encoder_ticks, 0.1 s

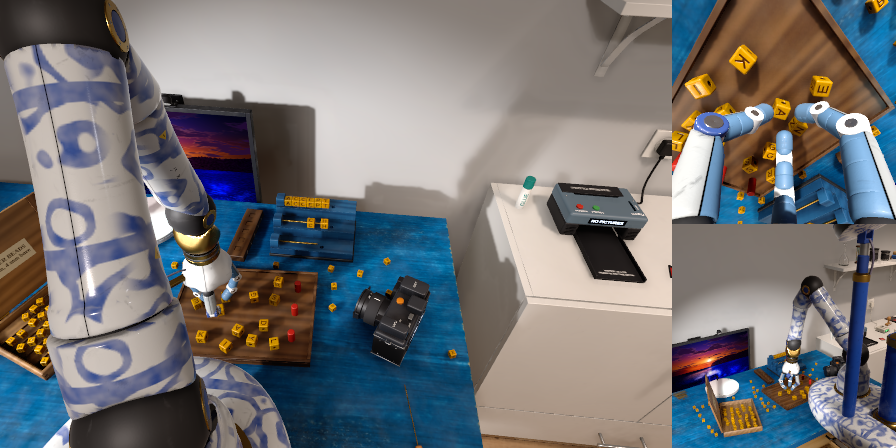R joints -24 34 -11 132 35 13 -35, 405 85 56, 7 3 -100, 96 25 8, 25, tips 0 -20 146, 18 11 147, -18 11 147. Torso joints 588. Base. Camera -78 -167 731, 73 3 -68, 7 -100 3
1779,2435,1918,3544,2451,2191,1652,25,0,-20,146,18,11,147,-18,11,147,588,0,0,2048

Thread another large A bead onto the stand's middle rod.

1812,2464,1951,3539,2459,2162,1633,25,0,-20,146,17,10,147,-17,11,147,588,0,0,2048
